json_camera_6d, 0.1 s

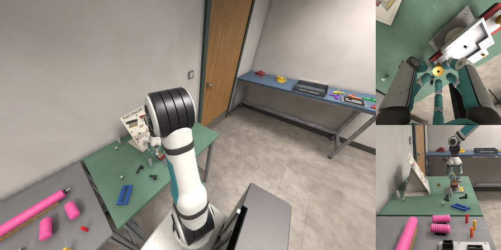R -190 169 824, -1 78 62, 67 46 -58, 37, tips 0 -26 146, 24 -8 146, 16 21 146, -15 21 146, -25 -8 147. Base. Camera 771, 0 -78 -63
{"arm": {"position": [-0.190, 0.169, 0.824], "rotation": [0.744, -0.411, 0.526, 0.668, 0.465, -0.581], "gripper": 0.037, "thumb": [0.000, -0.026, 0.146], "index": [0.024, -0.008, 0.146], "middle": [0.016, 0.021, 0.146], "ring": [-0.015, 0.021, 0.146], "little": [-0.025, -0.008, 0.147]}, "base": [0.000, 0.000, 0.000]}

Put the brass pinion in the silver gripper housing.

{"arm": {"position": [-0.190, 0.159, 0.815], "rotation": [0.744, -0.411, 0.527, 0.668, 0.464, -0.582], "gripper": 0.036, "thumb": [0.000, -0.026, 0.146], "index": [0.024, -0.008, 0.146], "middle": [0.016, 0.021, 0.146], "ring": [-0.015, 0.022, 0.147], "little": [-0.025, -0.008, 0.147]}, "base": [0.000, 0.000, 0.000]}
